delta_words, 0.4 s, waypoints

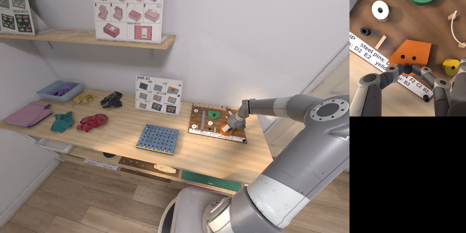R 407 707 534, -3 98 18, 92 -4 39, 14, tips 0 -20 175, 30 118 163, 0 18 177, -30 119 162. Base. Camera 758, 0 72 69, 100 0 0

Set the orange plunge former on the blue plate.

R left 10 up 19 near 1 cw 1 close 14t500527486i500487509m500459477r500487508 B500500500
